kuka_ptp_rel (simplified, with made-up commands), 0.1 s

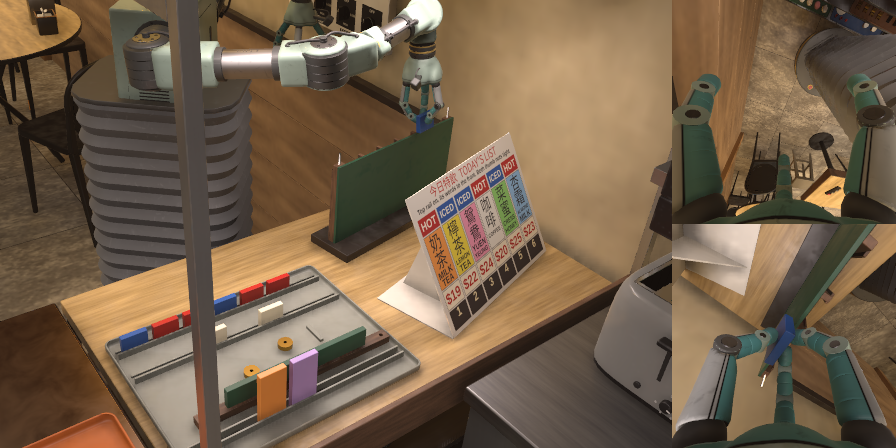R joints 95 8 -82 60 -136 119 51, 628 -37 271, 11 -1 -99, -76 64 -9, 13, tips 0 -16 146, 11 8 146, -12 8 145. L joints -25 130 34 142 -86 76 -44, 299 263 288, 0 0 -100, 0 -100 0, 142, tips 0 82 147, 71 -41 147, -71 -41 147. Torso joints 457. Base. Camera 525 -1626 974, -5 84 -54, 100 9 5

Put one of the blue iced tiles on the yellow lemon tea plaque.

R: PTP_REL {A1 0.04, A2 -1.11, A3 -0.09, A4 -1.19, A5 0.09, A6 -0.25, A7 0.07}
R: GRIP(0.6)
L: PTP_REL {A1 -0.04, A2 0.06, A3 0.05, A4 0.00, A5 0.03, A6 -0.03, A7 0.05}
